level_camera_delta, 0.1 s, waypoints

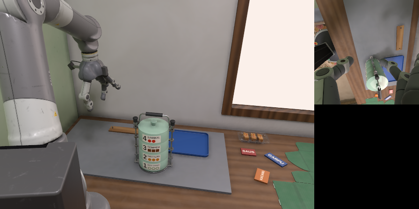R -237 447 909, 3 100 5, 37 -5 93, 69, tips 0 -47 176, 30 125 157, 0 45 178, -30 123 158. Base. Camera 777, 1 45 89, 100 -1 0

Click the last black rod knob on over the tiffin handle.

done
